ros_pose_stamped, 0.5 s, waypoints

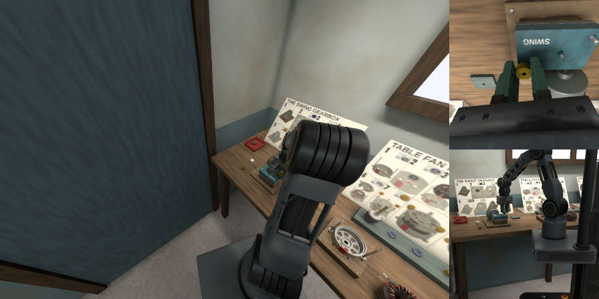R 360 -245 92, 0 0 -100, 88 47 0, 20. Base. Camera 19 141 650, 70 -22 -68, -30 -95 0
pose: {position: {x: 0.3597, y: -0.2449, z: 0.0922}, orientation: {x: 0.513, y: 0.858, z: -0.003, w: 0.000}}
gripper: {position: 0.0202}
base: {forward: 0.0000, left: 0.0000, turn_left: 0.000}

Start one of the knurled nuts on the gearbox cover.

pose: {position: {x: 0.3597, y: -0.2449, z: 0.0882}, orientation: {x: 0.839, y: 0.544, z: -0.002, w: 0.000}}
gripper: {position: 0.0002}
base: {forward: 0.0003, left: 0.0000, turn_left: 0.000}
